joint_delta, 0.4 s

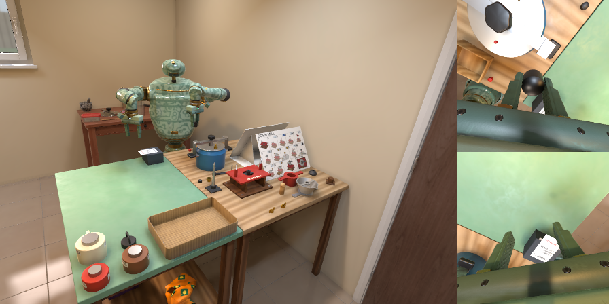R joints 110 17 -96 41 -120 117 5, 658 -218 252, 0 1 -100, -35 -94 0, 62. L joints 112 24 -87 75 144 -125 -39, 566 138 296, 0 0 -100, 71 -70 0, 31. Torso joints 282. Base. Camera 2146 56 782, -90 18 -39, 17 98 6

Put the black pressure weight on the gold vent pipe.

R500500500499500500500500 L475561556413490406270470
